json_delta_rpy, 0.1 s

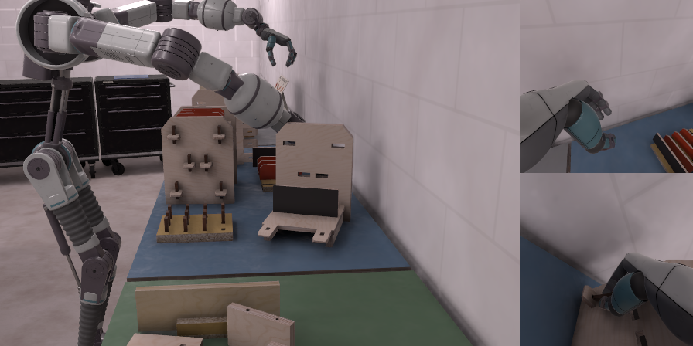R 883 -475 91, 1 -56 -83, 87 -40 28, 0, tips 23 47 153, 25 70 154, 9 56 79. L 811 355 417, 0 -47 -88, -100 2 -1, 42, tips 21 -27 153, 34 -89 154, 9 -89 154. Base. Camera 555 -2007 565, 6 96 -26, 100 -7 -1

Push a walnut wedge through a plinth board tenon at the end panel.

{"right": {"position": {"x": 3.2, "y": -1.5, "z": -1.0}, "rotation": {"roll": 0.9, "pitch": 2.6, "yaw": -0.1}}}
